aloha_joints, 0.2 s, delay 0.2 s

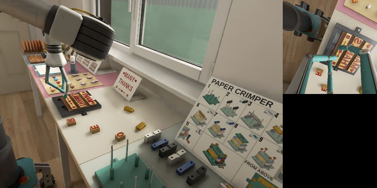R joints 67 33 -92 120 -115 87 -86, 309 -32 81, -1 1 -100, 99 -11 -1, 49, tips 0 21 186, 31 18 199, -31 18 200. Torso joints 406. Base. Camera 140 -860 495, 56 70 -44, 80 -59 9
[1.162, 0.584, -1.608, 2.094, -2.001, 1.514, -1.506, 0.28, 0.000, 0.021, 0.186, 0.031, 0.018, 0.199, -0.031, 0.018, 0.200, 0.406, 0.000, 0.000, 0.000]

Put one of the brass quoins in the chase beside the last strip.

[1.078, 0.844, -1.432, 2.000, -1.838, 1.407, -1.069, 0.28, 0.000, 0.021, 0.186, 0.031, 0.018, 0.200, -0.031, 0.018, 0.200, 0.406, 0.000, 0.000, 0.000]
